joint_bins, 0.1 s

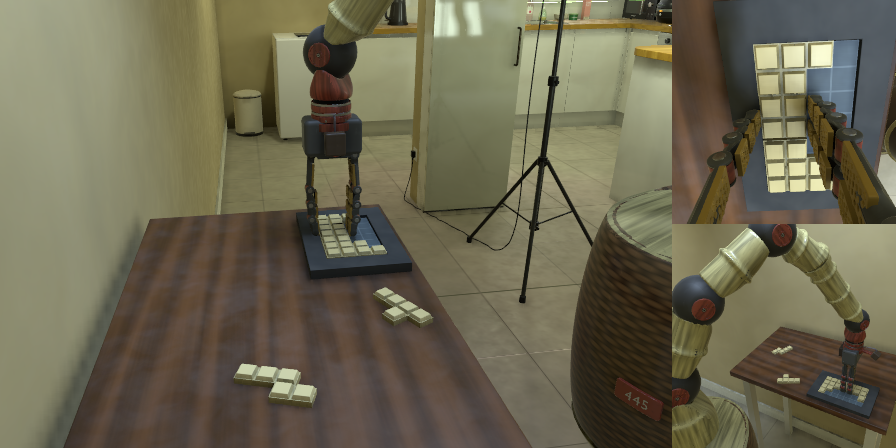R joints 56 28 19 97 0 37 -123, 357 -479 39, 0 1 -100, -92 39 0, 48. Torso joints 223. Camera 825 298 414, -48 -79 -39, -85 52 -1

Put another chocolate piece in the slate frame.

128 128 128 128 128 128 128 118 128
